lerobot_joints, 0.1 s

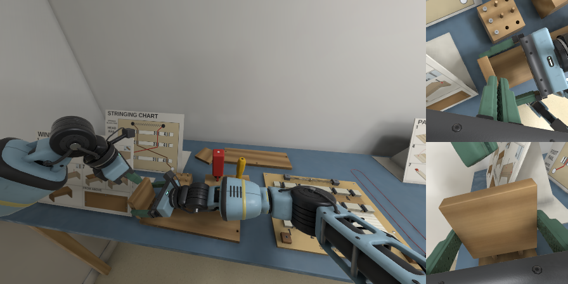R joints 80 10 -89 86 -131 11 15, 484 202 94, 26 93 -27, 96 -27 0, 99. L joints 83 47 -51 113 -102 94 6, 489 204 188, 22 -26 -94, -78 -63 0, 3. Torso joints 470. Base. Camera 159 -9 546, 82 -8 -57, -10 -99 0
{"right_j1.pos": 80.4, "right_j2.pos": 10.2, "right_j3.pos": -88.9, "right_j4.pos": 86.0, "right_j5.pos": -131.4, "right_j6.pos": 10.7, "right_j7.pos": 14.8, "right_grip.pos": 90, "left_j1.pos": 82.6, "left_j2.pos": 47.3, "left_j3.pos": -50.8, "left_j4.pos": 112.8, "left_j5.pos": -101.7, "left_j6.pos": 94.4, "left_j7.pos": 6.1, "left_grip.pos": 3, "t1.pos": 469.6, "forward.pos": 0.0, "left.pos": 0.0, "turn_left.pos": 0.0}

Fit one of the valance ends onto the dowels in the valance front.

{"right_j1.pos": 80.2, "right_j2.pos": 10.1, "right_j3.pos": -89.1, "right_j4.pos": 85.7, "right_j5.pos": -131.4, "right_j6.pos": 10.2, "right_j7.pos": 14.5, "right_grip.pos": 77, "left_j1.pos": 81.0, "left_j2.pos": 47.6, "left_j3.pos": -51.4, "left_j4.pos": 113.0, "left_j5.pos": -103.0, "left_j6.pos": 92.9, "left_j7.pos": 5.7, "left_grip.pos": 6, "t1.pos": 469.6, "forward.pos": 0.0, "left.pos": 0.0, "turn_left.pos": 0.0}
